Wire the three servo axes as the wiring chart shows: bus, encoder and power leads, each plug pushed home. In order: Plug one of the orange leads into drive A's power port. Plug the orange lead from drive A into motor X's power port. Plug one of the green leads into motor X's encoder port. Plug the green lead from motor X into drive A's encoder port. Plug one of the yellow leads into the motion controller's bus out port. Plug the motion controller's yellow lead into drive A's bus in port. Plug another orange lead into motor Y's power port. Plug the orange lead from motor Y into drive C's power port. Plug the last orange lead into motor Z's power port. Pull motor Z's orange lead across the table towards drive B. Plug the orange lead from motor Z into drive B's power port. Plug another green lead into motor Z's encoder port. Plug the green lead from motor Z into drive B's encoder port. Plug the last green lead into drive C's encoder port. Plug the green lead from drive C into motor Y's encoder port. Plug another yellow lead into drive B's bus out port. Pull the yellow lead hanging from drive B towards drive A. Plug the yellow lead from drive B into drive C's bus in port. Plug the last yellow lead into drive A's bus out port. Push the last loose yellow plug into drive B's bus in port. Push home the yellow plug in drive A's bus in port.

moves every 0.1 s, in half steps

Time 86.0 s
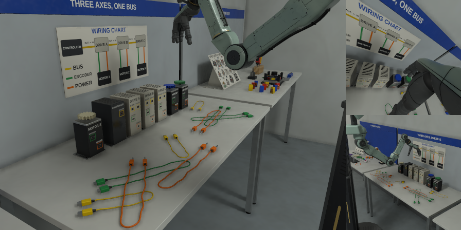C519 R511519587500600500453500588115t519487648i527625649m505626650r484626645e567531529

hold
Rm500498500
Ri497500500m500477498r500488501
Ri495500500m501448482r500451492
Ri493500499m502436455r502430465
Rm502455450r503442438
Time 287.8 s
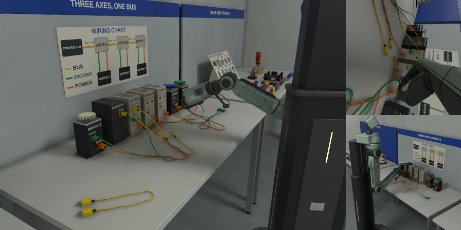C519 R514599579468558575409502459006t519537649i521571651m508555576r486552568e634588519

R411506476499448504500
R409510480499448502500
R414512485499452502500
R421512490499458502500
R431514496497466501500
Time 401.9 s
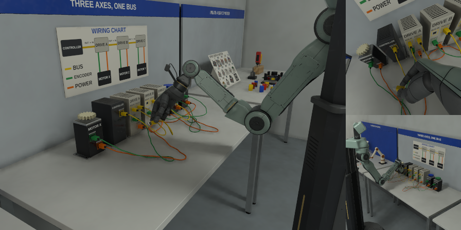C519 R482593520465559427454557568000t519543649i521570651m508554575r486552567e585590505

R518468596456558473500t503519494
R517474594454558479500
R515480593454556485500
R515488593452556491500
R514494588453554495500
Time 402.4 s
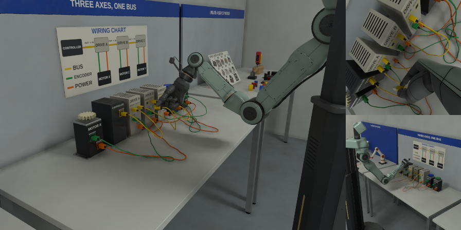C519 R485587546433533434498588547000t520543649i521570651m508554575r486552567e584585518

R511498581455552501500
R507504575460548505500
R504510565465542508500
R500514558471538511500
R495518549476532508500
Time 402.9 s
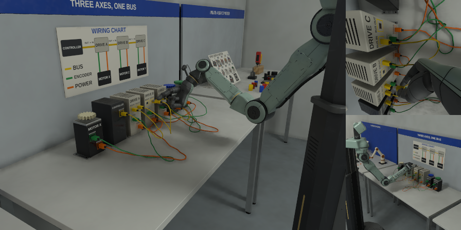C519 R485588566409509460505599512000t520543649i521570651m508554575r486552567e591586523

R491520542480526508500
R486524533486522508500
R484528526491516507500t502520493
R483524517494508504500
R486518510497504501500
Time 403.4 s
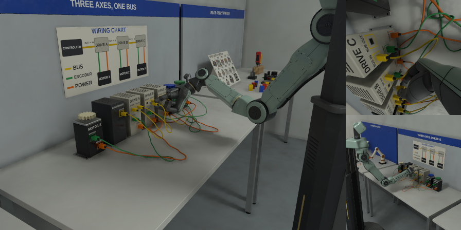C519 R481593574404500472500600500000t519543649i521570651m508554575r486552567e592586524

R492510504t502517495i503482494
Rt501511497i502488496
Rt501510497i502489497
hold
R500500500499500497500
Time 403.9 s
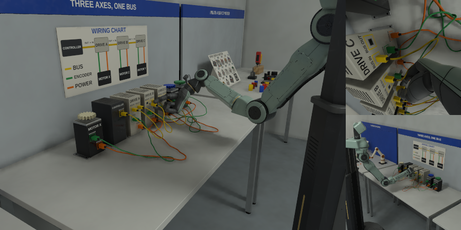C519 R480595574404500473500600500000t519543649i522571651m508554575r486552567e592586524

R495496502494502493500
R492494505491502490500
R489496507493500491500
R489496507494500493500
R490498505
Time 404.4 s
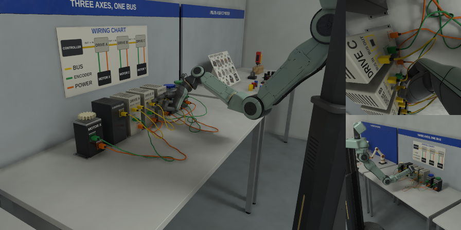C519 R478594576403505474507600493000t519543649i522571651m508554575r486552567e588583527

R492498505501500498500t501511497i501488496
R494498504t501510497
R495498502
R495500502
R494498504t501511497i502488496
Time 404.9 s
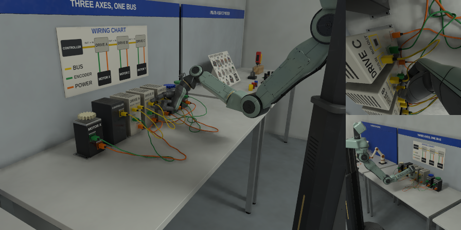C519 R476594577404506474508600494000t519543649i521571651m508554575r486552567e587581528

R495498502t502513496i502486495
Rt502515496i502484495
Rt503517495i503483494
Rt503518494i504481493
Rt503519493i504479492
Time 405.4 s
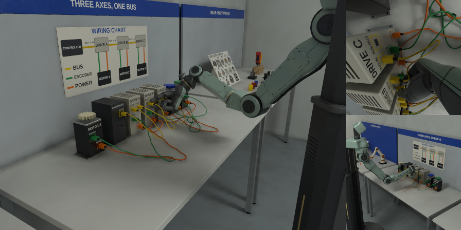C519 R476594577404506474508600494000t519544649i522571651m508554576r486552567e587581528

R495498502498500499500t504526490i505472489
R492496504493500495500t504530487i505468485
R489496507490500492500t505531487i506467486
R485496507488500493500
R485496507487500495500i506467485
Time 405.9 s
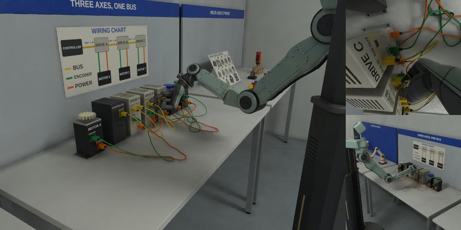C519 R475594578404508474513598485000t516546648i522572651m508554576r486552567e584578531

R483494506487500495500
R478494507491500495500
R476492508503500492500
R476492508505500493500
R478496507496502501500
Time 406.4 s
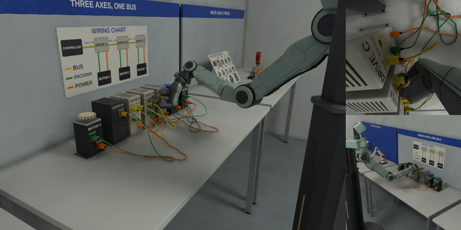C519 R473593579405513473519596480000t514547647i522572651m508554576r486552567e580573535

R480498508491502507500
hold
hold
R481496506
hold
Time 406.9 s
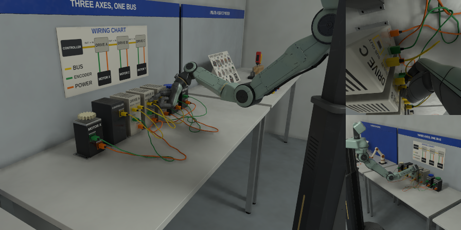C519 R473594579404510473517596477000t513548647i522572651m508554576r486552567e580572536

R484498503507502505500t509525490i505468486m500500501r500500501
R492500499517502511500t508511496i503482493m500501504r500498505
R497502497522500515500t506493501i499500498m500497508r500499506
R501502496521500512500t505486501i498508499m500498511r500497509
R504500495516500508500t504486501i498509499r500498508
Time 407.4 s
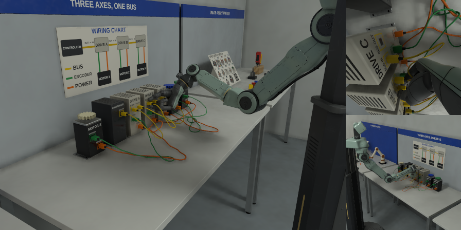C519 R473594578404506474509599492007t519537648i521576650m508552586r486549576e584578531

R506500496i499509500m500501506
Rt500497500i499505500
Ri499503500
hold
hold
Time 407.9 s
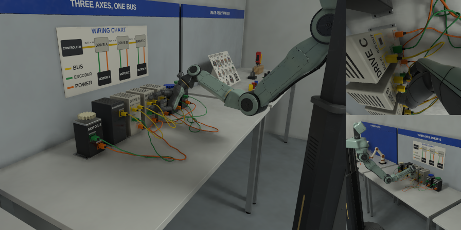C519 R474594578404506474508599494017t519532649i520583650m508553590r486548580e585580530

R512500502501500503500i500499500
R526500503503500503500
R544498503503500503500i500498500
R556494499504498506500i500498500
R567492486504498506500
